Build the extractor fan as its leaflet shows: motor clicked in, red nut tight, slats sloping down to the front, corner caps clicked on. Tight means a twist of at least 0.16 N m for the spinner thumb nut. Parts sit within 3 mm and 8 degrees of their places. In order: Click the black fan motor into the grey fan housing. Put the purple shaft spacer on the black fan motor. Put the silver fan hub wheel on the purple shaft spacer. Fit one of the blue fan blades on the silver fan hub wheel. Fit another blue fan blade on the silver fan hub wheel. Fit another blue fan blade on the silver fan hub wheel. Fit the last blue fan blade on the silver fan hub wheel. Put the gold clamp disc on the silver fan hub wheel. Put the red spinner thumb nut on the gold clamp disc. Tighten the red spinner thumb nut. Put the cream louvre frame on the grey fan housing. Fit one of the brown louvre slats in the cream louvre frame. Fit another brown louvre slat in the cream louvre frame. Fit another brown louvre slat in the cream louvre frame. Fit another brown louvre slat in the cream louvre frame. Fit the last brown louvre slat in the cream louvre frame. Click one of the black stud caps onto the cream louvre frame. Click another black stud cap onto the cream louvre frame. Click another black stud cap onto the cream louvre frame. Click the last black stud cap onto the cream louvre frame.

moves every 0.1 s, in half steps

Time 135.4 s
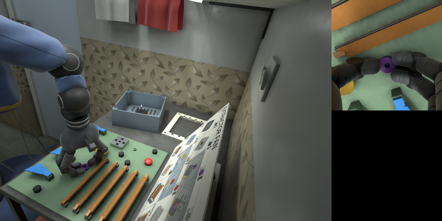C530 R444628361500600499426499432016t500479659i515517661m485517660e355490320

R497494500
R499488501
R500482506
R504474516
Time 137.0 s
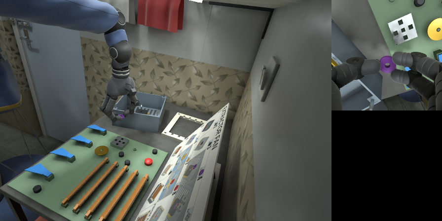C530 R466605411499600499426499433015t500479659i515517661m485517661e389495335

R527484571e563530528
R525486564e556522530
R524490560501500499500
R524494563e538480549
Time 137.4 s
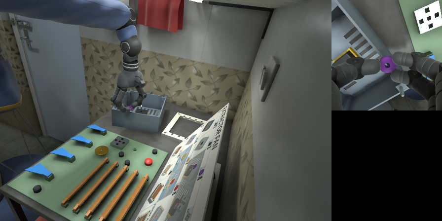C530 R472603426499600499425499434015t500479659i515517661m485517661e402497344

R524498563e528450564
R527502566501502499500e524428580
R528506570e525428590
R528510570e532460577
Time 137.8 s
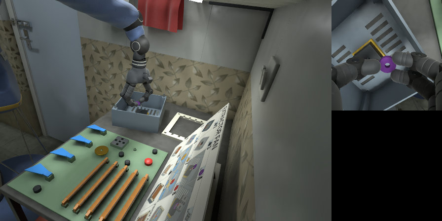C530 R477605439499600498424498435015t500479659i515517661m485517661e408482363

R525514561
R521516549
R513514534t500502499i500496498m500496498
R507506521
